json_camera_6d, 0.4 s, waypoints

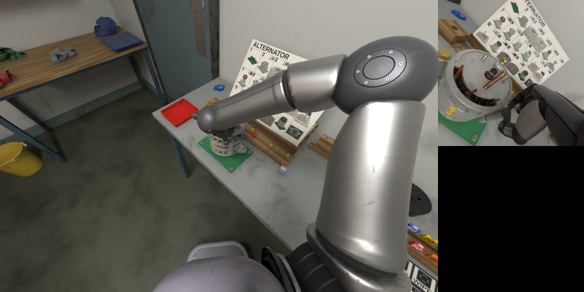R 50 -19 577, 0 58 81, 80 -49 35, 3, tips 15 26 90, 15 48 92, 5 36 58, -8 34 52. Base. Head -6 54. Camera 613, 0 -58 -81
{"arm": {"position": [0.050, -0.019, 0.577], "rotation": [-0.601, -0.649, 0.466, 0.799, -0.491, 0.347], "gripper": 0.003, "thumb": [0.015, 0.026, 0.090], "index": [0.015, 0.048, 0.092], "middle": [0.005, 0.036, 0.058], "ring": [-0.008, 0.034, 0.052]}, "base": [0.000, 0.000, 0.000], "head": [-0.098, 0.949]}

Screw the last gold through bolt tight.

{"arm": {"position": [0.048, -0.019, 0.578], "rotation": [0.010, -0.815, 0.579, 1.000, 0.006, -0.009], "gripper": 0.000, "thumb": [0.014, 0.029, 0.089], "index": [0.016, 0.044, 0.090], "middle": [0.005, 0.036, 0.057], "ring": [-0.008, 0.034, 0.051]}, "base": [0.000, 0.000, 0.000], "head": [-0.097, 0.948]}
